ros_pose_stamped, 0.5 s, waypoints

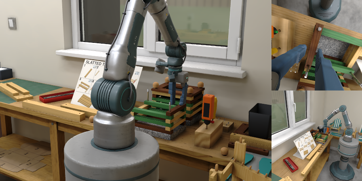R 458 -165 162, 2 1 -100, 34 94 1, 33. Base. Camera -1107 -351 647, 94 22 -27, 23 -97 0
pose: {position: {x: 0.4584, y: -0.1646, z: 0.1617}, orientation: {x: 0.170, y: 0.985, z: 0.005, w: 0.008}}
gripper: {position: 0.0326}
base: {forward: 0.0000, left: 0.0000, turn_left: 0.000}

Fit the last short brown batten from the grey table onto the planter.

pose: {position: {x: 0.4433, y: -0.2044, z: 0.2509}, orientation: {x: 0.076, y: 0.997, z: 0.005, w: 0.007}}
base: {forward: 0.0000, left: -0.0001, turn_left: 0.000}
